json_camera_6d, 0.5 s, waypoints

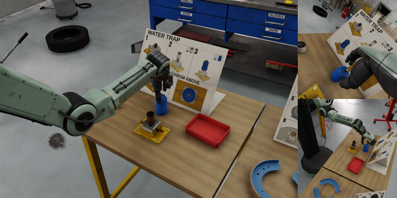R 50 -23 1176, 7 78 62, 20 -62 76, 66, tips 19 14 149, 30 99 150, 8 99 150, -14 48 80. Camera 824, -7 -78 -62
{"arm": {"position": [0.050, -0.023, 1.176], "rotation": [-0.978, -0.071, 0.198, 0.198, -0.625, 0.755], "gripper": 0.066, "thumb": [0.019, 0.014, 0.149], "index": [0.030, 0.099, 0.150], "middle": [0.008, 0.099, 0.150], "ring": [-0.014, 0.048, 0.080]}}

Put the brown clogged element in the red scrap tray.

{"arm": {"position": [0.021, -0.002, 1.100], "rotation": [-0.976, -0.080, 0.201, 0.207, -0.620, 0.757], "gripper": 0.049, "thumb": [0.020, 0.022, 0.149], "index": [0.030, 0.089, 0.150], "middle": [0.008, 0.089, 0.150], "ring": [-0.014, 0.049, 0.080]}}
